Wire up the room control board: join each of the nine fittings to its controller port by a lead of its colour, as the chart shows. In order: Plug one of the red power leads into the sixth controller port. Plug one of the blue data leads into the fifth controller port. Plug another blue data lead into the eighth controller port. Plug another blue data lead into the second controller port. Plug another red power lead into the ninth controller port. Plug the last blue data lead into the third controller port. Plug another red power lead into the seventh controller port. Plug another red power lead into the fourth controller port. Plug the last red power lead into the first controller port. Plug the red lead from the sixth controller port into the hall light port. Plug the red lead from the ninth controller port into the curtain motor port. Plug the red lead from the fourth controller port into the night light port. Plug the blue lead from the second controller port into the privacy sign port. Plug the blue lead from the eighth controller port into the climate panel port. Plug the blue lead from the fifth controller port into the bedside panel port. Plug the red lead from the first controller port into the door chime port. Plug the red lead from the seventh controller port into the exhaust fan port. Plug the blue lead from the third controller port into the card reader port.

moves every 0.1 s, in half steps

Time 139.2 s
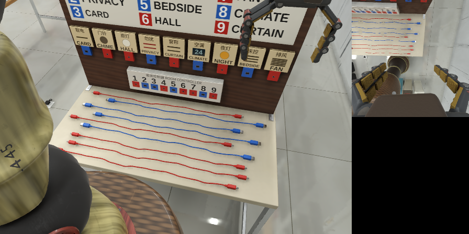C548 R549579362500600500598500483132e482459300

R496496497
R496500497
R496512497e503516505
R496526499e503534505
R496540499e503546505
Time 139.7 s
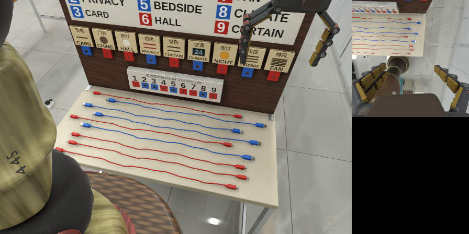C548 R549582362500600500598500482132e482462300

R498548500e505548507
R498552498e507548508
R496546497e505546505
R496538497e502544502
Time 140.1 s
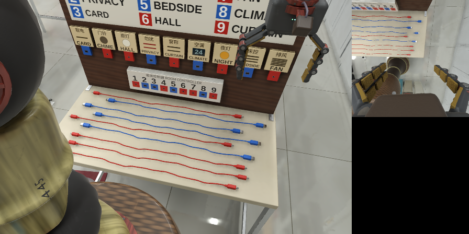C548 R549593362500600500598500483132e483472300

R496538497e502544502
R496538497e503544505
R498538498e503544505
R498538498e503544505
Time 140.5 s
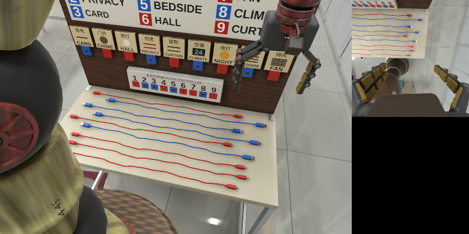C548 R549602362500600500598500483132e483481300

R498538498e503544505
R496534499e502542502
R496526499e498540500
R496512497e500526500
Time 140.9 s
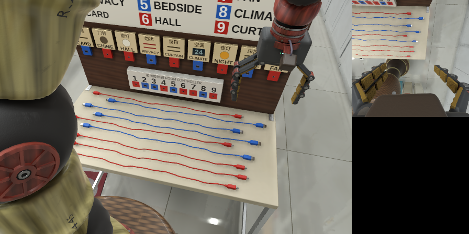C548 R549610362500600500598500482132e482490300

hold
hold
hold
hold
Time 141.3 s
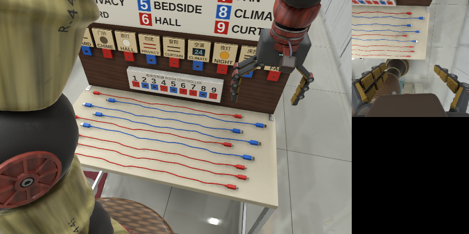C548 R549610362500600500598500483132e482490300

R499504506500504500500
R499510514502510500491
R501522525502516500500
R503532535502524500481
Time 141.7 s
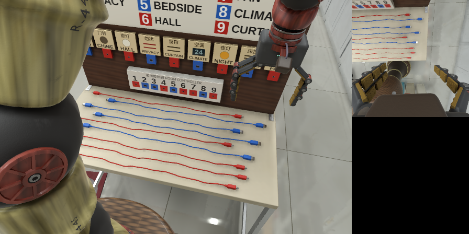C548 R550613365499600501597501476132e484492302

R505542546502530500500
R505548552504534499472
R505550554504536499500
R507548555504536499472
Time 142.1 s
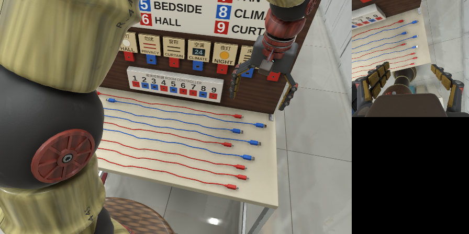C548 R551622375500600502590501456119e491497311

R507548555504536499500
R505550554506536499480
R505550554507536497500
R505550554505536497489
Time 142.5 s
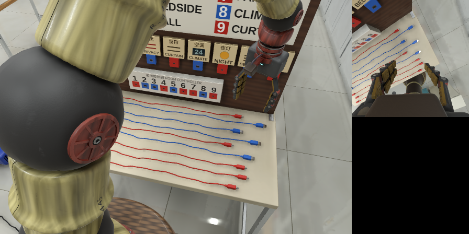C548 R553635388501600505572503431086e497504321

R506548557505536497500
R506550557504536499484
R507550555504536499500
R507548555505536497485
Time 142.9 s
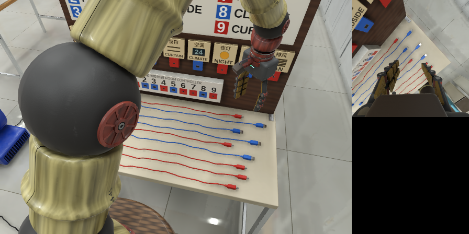C548 R555646400503600506552503414067e502513332

R507548555505536495500
R507550555505536495485
R506552550505538497500
R505554546505538497485
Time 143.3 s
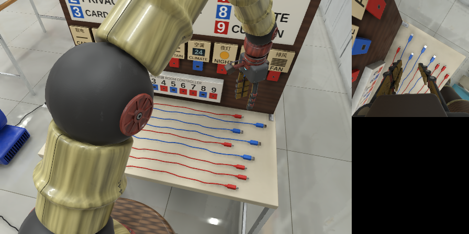C548 R557657412507600506527504404049e505522342

R503558544505536497500
R504562540505536497484
R502564537503536495500
R502564537503536495488
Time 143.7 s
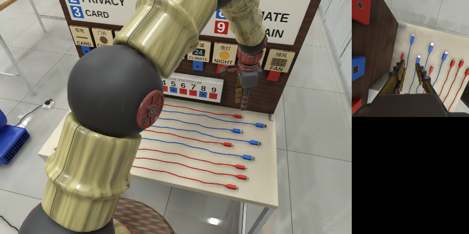C548 R558671421510599506500506400029e507534351

R502564537503532496500
R503564535503526496495
R504560531503520496500
R504550528503512496500
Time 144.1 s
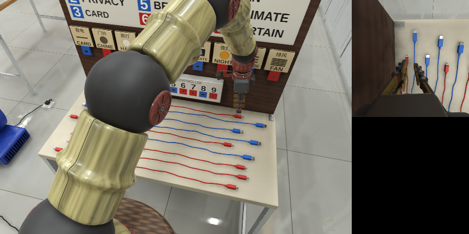C548 R559686429513599504480506402021e509547359

R504536519502506498500
R501522513
R499508506
hold
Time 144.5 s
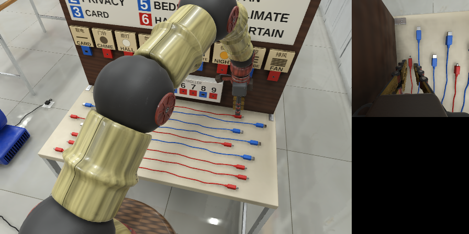C548 R560692433513599504477507403021e510554362

hold
hold
R498496498
hold
R498494498
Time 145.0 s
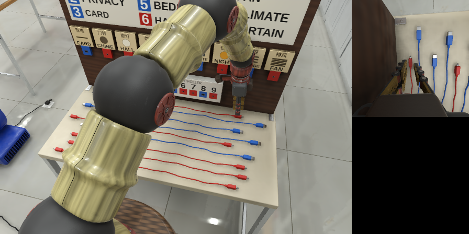C548 R560692433513599505478507403021e510554362

R496492497
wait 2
R498496498
hold
R498498498
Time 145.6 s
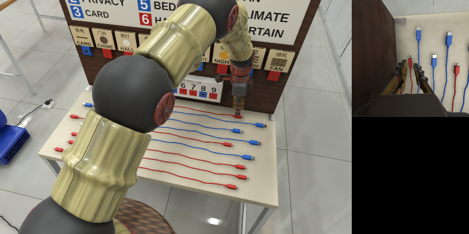C548 R560691433513599505478508403021e510553362

R496502499
R496510499500502498500
R496518501
R494522501502502500500
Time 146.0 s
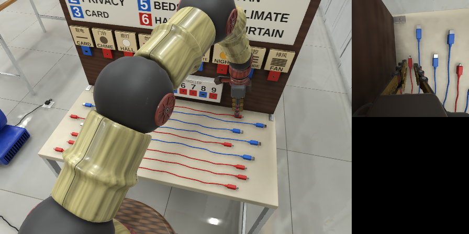C548 R559695433514599505477508403021e510555362

R494524499500502500500
R495522495
R494518489496502501500
R495508487496502501500
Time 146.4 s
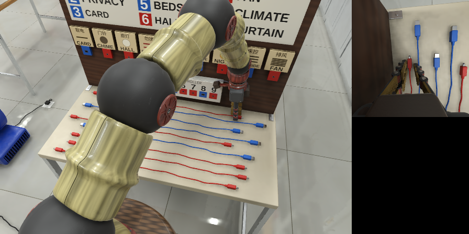C548 R559700432513599502475506403021e510559364

R495502485494500501500
R495500487494500501500
R495498493496500501500
hold
